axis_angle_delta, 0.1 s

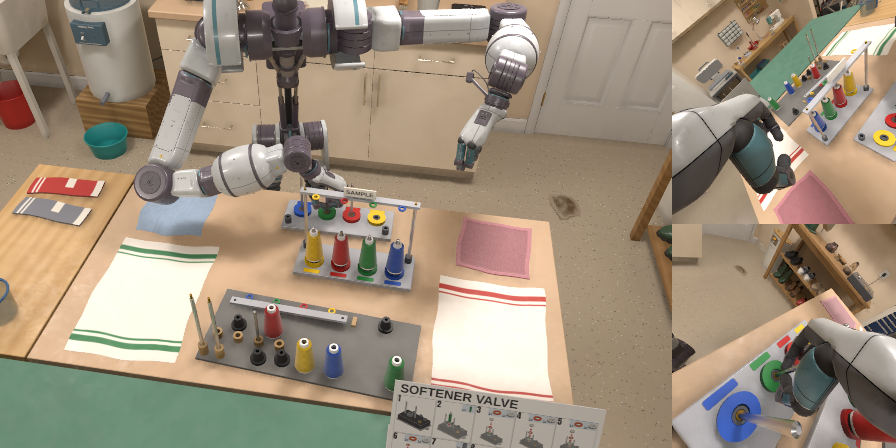R 352 94 48, 10 -10 -99, -7 99 -10, 0, tips 24 42 133, 28 65 136, 9 56 78. L 524 454 335, 0 0 -100, -77 64 0, 15, tips 24 -33 134, 26 -82 136, 8 -55 93. Base. Camera 1786 -71 1372, -71 9 -69, 12 99 1

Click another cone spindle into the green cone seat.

right position: 0.0 0.0 0.0; rotation: 0.40 0.92 0.04 0.2; thumb: 0.0 0.2 -0.1; index: 0.0 -0.3 -0.2; middle: 0.0 0.0 0.0
left position: 0.0 0.0 0.0; thumb: 0.0 0.0 0.0; index: 0.0 0.0 0.0; middle: 0.0 0.0 0.0
base: 0.0 0.0 0.0
